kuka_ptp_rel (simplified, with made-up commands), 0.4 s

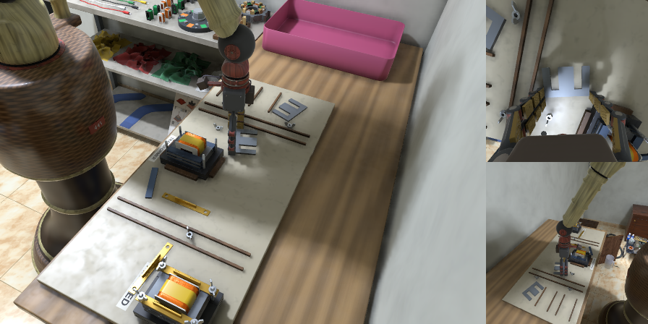R joints -12 29 32 91 1 27 -9, 576 119 30, 0 1 -100, 34 -94 -1, 96. Torso joints 260. Base. Camera 875 -547 692, -26 64 -72, 91 41 4

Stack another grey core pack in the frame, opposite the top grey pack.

PTP_REL {A1 -0.09, A2 -3.25, A3 -0.96, A4 1.61, A5 -0.55, A6 2.30, A7 0.57}
GRIP(83.5)
